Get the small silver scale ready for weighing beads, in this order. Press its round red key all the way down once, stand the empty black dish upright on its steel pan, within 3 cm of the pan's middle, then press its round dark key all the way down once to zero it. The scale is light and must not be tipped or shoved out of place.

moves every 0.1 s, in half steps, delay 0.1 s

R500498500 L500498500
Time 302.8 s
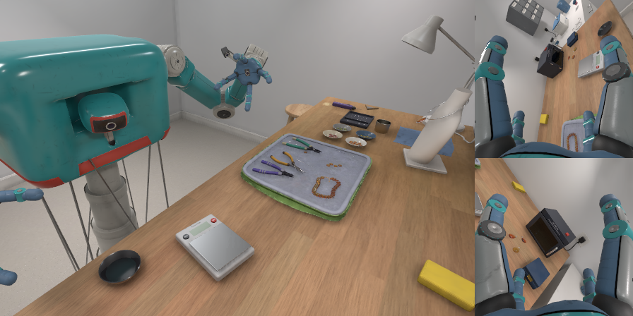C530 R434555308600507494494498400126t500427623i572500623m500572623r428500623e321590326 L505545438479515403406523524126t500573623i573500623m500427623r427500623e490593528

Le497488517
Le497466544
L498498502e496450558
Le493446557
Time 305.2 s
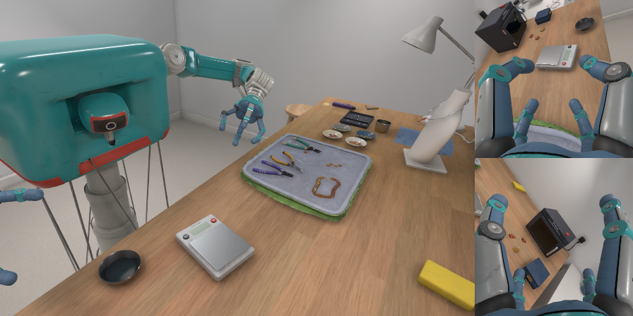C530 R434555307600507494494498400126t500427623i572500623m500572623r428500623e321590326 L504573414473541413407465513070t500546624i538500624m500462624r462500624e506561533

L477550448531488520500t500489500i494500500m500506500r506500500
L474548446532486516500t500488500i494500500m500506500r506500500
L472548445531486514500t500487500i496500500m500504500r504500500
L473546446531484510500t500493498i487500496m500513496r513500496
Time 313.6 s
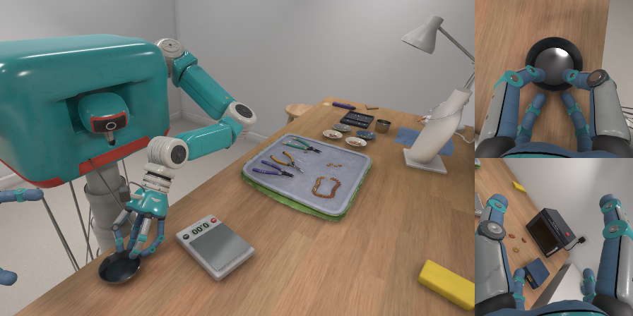C530 R434555308600507494494498400126t500427623i572500623m500572623r428500623e321590326 L451610351473573437415452480032t500522623i522500624m500477623r478500624e503577446

L498506500t500495500i494500500m500505500r506500500
L498506502t500495500i494500500m500504501r506500500
L500506502t500495500i494500500m500504501r505500500
Lt500495500i494500500m500504501r505500500
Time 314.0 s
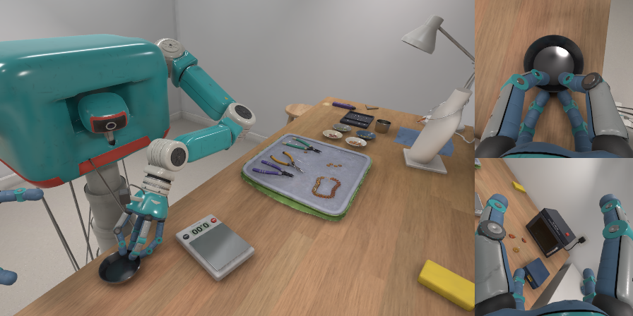C530 R434555308600507494494498400126t500427623i572500623m500572623r428500623e321590326 L451611351474573437415452480019t500516623i516500624m500484623r485500623e502578446

L500506500t500495500i493500500m500504501r505500500
Lt500495500i493500499m500504500r505500500
L498504500t500495500i493500499m500504501r503500500
Lt500499499i497500498m500501500r501500499
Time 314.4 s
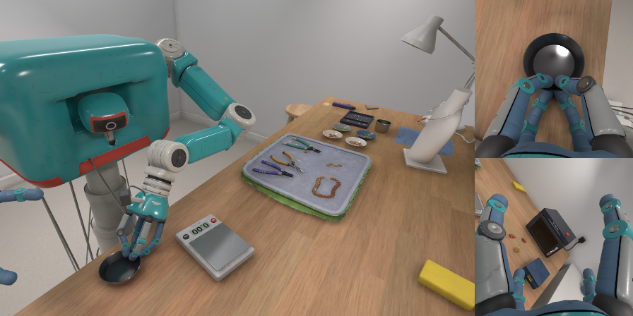C530 R434555308600507494494498400126t500427623i572500623m500572623r428500623e321590326 L451611351474573437415452480008t500511624i510500624m500490623r491500623e502579446

Lt500495497i491500495m500505497r507500496
Lt500491494i485500491m500511493r513500492
Lt500488493i482500489m500515491r516500490
hold
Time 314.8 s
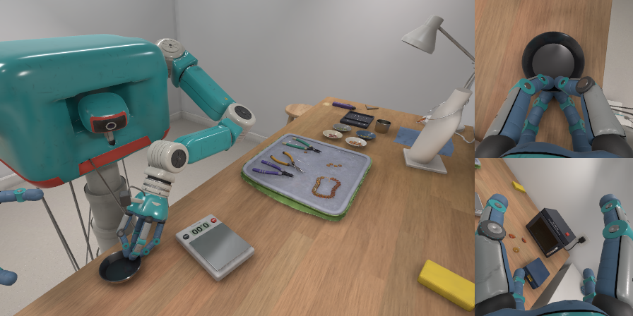C530 R434555308600507494494498400126t500427623i572500623m500572623r428500623e321590326 L451612351474573437415452480004t500509622i508500623m500491622r492500622e502579446

Lt500490495
Lr515500492
L500492502
L502480502
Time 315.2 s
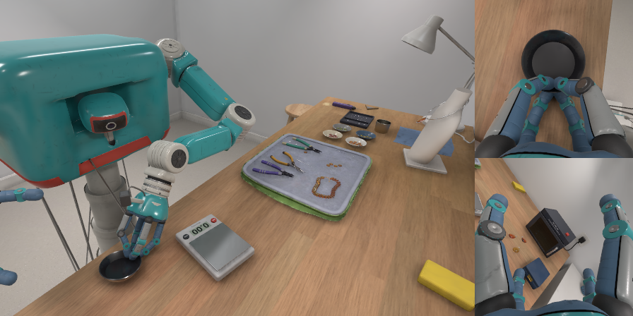C530 R434555308600507494494498400126t500427623i572500623m500572623r428500623e321590326 L451612351474573437415452480004t500509623i508500623m500491622r492500622e502579446

L509460502500496500500t500492495i487500492m500512493r513500492
L520446506502492500500t500494496i489500494m499510494r511500494
L542438514504488499500
L561440520504484499500
